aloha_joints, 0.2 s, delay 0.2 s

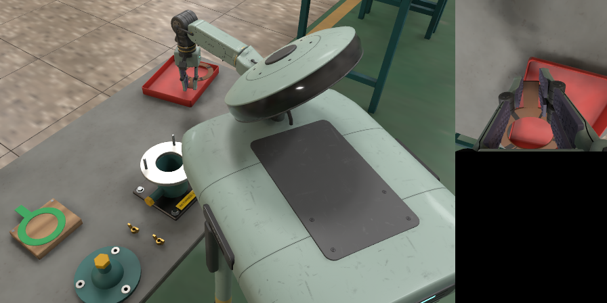R joints 37 103 -86 64 -79 100 -119, 851 -47 91, -2 0 -100, 55 84 -1, 23. Torso joints 592. Base. Camera -359 328 1004, 65 -28 -71, -40 -92 0
[0.647, 1.802, -1.508, 1.117, -1.382, 1.745, -2.072, 0.19, 0.592, 0.000, 0.000, 0.000]

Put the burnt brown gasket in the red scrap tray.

[0.414, 1.763, -1.570, 0.742, -1.447, 1.719, -2.240, 0.00, 0.592, 0.000, 0.000, 0.000]
